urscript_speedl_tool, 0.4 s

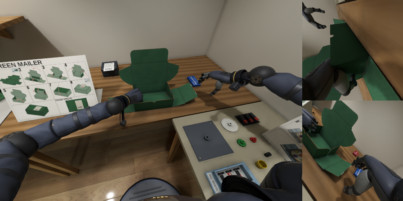R 296 387 452, -15 96 24, -52 -28 81, 73, tips 15 4 124, 21 91 126, 4 92 125, -12 94 122, -27 90 109. L -99 476 484, -21 50 84, -97 0 -25, 0, tips 17 -37 107, 20 -50 108, 7 -45 63, -10 -43 56, -22 -42 51. Base. Head -11 47. Camera 516, 0 73 68, 100 0 0

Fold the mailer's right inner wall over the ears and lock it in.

speedl(in_tool([-0.028, 0.007, 0.069, -0.09, -0.14, 0.51]), a=5) # right
rq_move(107) # right
set_thumb([0.000, 0.028, 0.000]) # right
set_index([0.000, -0.017, 0.000]) # right
set_middle([0.000, -0.005, 0.000]) # right
set_ring([0.000, -0.010, 0.000]) # right
set_little([0.000, 0.000, 0.000]) # right
speedl(in_tool([0.000, 0.000, 0.000, 0.00, 0.00, 0.00]), a=5) # left
rq_move(255) # left
set_thumb([0.000, 0.000, 0.000]) # left
set_index([0.000, 0.000, 0.000]) # left
set_middle([0.000, 0.000, 0.000]) # left
set_ring([0.000, 0.000, 0.000]) # left
set_little([0.000, 0.000, 0.000]) # left
set_base([0.000, 0.000, 0.000])
set_head([0.00, 0.00])
